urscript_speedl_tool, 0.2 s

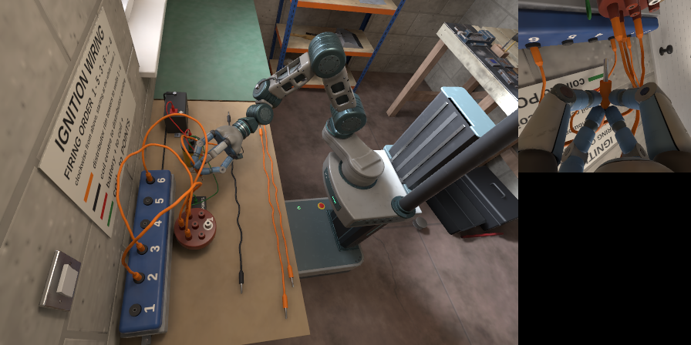R -91 654 446, -67 18 -72, 27 -85 -46, 14, tips 0 -19 157, 21 0 157, 0 14 159, -13 0 159. Base. Camera 1715, 11 83 55, 99 -14 0

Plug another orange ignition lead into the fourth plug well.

speedl(in_tool([-0.129, -0.062, 0.095, -0.41, -0.29, -0.73]), a=5)
rq_move(255)
set_thumb([0.000, 0.000, 0.000])
set_index([0.000, 0.000, 0.000])
set_middle([0.000, 0.000, 0.000])
set_ring([0.000, 0.000, 0.000])
set_base([0.000, 0.000, 0.00])
